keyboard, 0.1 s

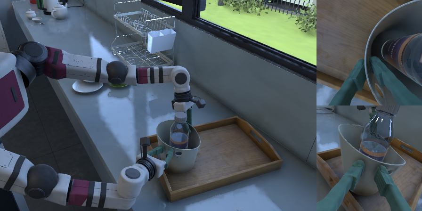R 28 655 704, 48 24 84, 87 0 -50, 20. L 120 671 849, 18 95 -26, -50 -14 -85, 4. Camera 794, 0 55 83, 100 -1 0

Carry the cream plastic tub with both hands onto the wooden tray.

R> x1 L> x4
